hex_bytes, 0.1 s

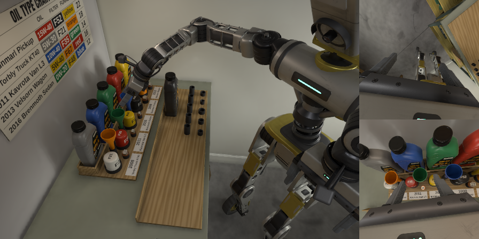R -219 582 736, -60 80 -1, 0 1 100, 72. L 277 457 232, 0 100 0, -50 0 86, 110. Base. Camera 812, 0 69 72, 100 0 0

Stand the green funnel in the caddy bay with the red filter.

78F80C6E67E07BA83E593800800800800800800000800800800
